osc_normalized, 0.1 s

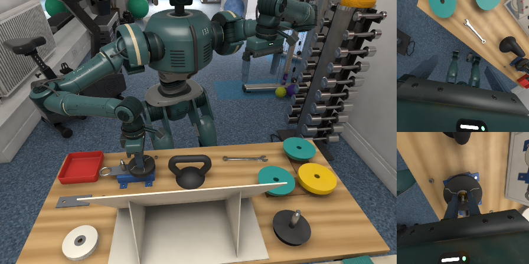R 356 -321 72, 1 0 -100, 92 -40 1, 21. L 404 103 311, 0 0 -100, 0 -100 0, 110. Base. Camera 935 -423 655, -68 38 -63, 49 87 0

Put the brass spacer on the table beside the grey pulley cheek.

[0.000, 0.000, 0.022, 0.000, 0.000, 0.000, 0.99, 0.000, 0.000, 0.000, 0.000, 0.000, 0.000, -1.00, 0.000, 0.000, 0.000]
